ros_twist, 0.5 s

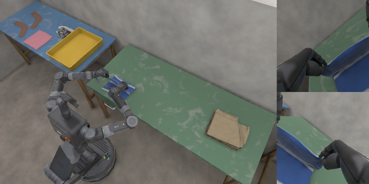R 605 -101 935, 33 6 -94, 94 6 34, 0, tips 14 39 124, 21 54 126, 1 50 126, -13 47 122, -28 49 109. L 620 121 935, 32 -8 -94, -93 15 -33, 0, tips 15 -40 125, 21 -54 127, 2 -51 127, -12 -47 122, -28 -49 109. Base. Camera -123 -904 2458, 42 36 -83, 58 -81 -6

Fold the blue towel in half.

right_twist: {linear: {x: -0.063, y: 0.004, z: -0.066}, angular: {x: 0.02, y: -0.30, z: 0.00}}
right_gripper: {position: 0.000}
right_thumb: {thumb_x: 0.000, thumb_y: 0.000, thumb_z: 0.000}
right_index: {index_x: 0.000, index_y: -0.002, index_z: -0.001}
right_middle: {middle_x: 0.000, middle_y: 0.000, middle_z: 0.000}
right_ring: {ring_x: 0.000, ring_y: 0.000, ring_z: 0.000}
right_little: {little_x: 0.000, little_y: 0.000, little_z: 0.000}
left_twist: {linear: {x: -0.064, y: 0.004, z: -0.066}, angular: {x: -0.06, y: -0.30, z: 0.00}}
left_gripper: {position: 0.000}
left_thumb: {thumb_x: 0.000, thumb_y: 0.000, thumb_z: 0.000}
left_index: {index_x: 0.000, index_y: 0.000, index_z: 0.000}
left_middle: {middle_x: 0.000, middle_y: 0.000, middle_z: 0.000}
left_ring: {ring_x: 0.000, ring_y: 0.000, ring_z: 0.000}
left_little: {little_x: 0.000, little_y: 0.000, little_z: 0.000}
cmd_vel: {linear: {x: 0.000, y: 0.000}, angular: {z: 0.000}}
